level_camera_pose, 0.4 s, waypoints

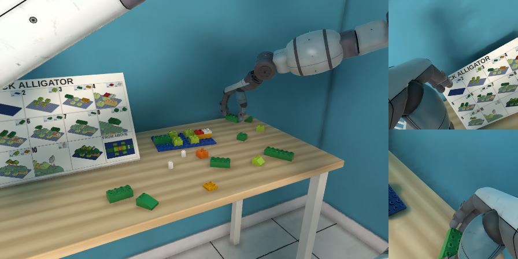R 168 397 1181, -2 100 2, -67 -3 74, 58, tips 22 18 153, 30 96 154, 6 97 154. L -411 65 672, 0 100 0, 53 0 -85, 119, tips 21 14 152, 30 -130 154, 6 -130 154. Base. Camera 1199, 0 37 93, 100 -1 0
R542599545498600502433497574058t500500500i500500500m500500500 L397516418500600500553500415119t500500500i500500500m500500500 B500500500

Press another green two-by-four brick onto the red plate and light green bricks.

R510593522498600502455497589043t502528495i500481497m500490498
